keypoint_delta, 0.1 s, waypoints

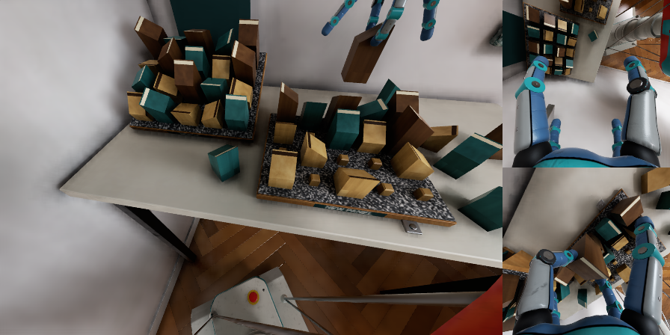R 223 77 383, 0 100 1, -21 1 -98, 38, tips 0 -25 122, 84 0 117, 0 26 122, -83 0 119. L -157 -234 260, 0 100 0, 76 0 -65, 126, tips 0 73 123, 73 0 123, 0 -73 123, -73 0 123. Base. Head -23 50. Camera 282, 0 77 64, 100 0 0

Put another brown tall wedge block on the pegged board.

R454489457498501483501500512t500523488i494500503m500468482r501500500 L500500501499501500499501499 B500500500 E501500
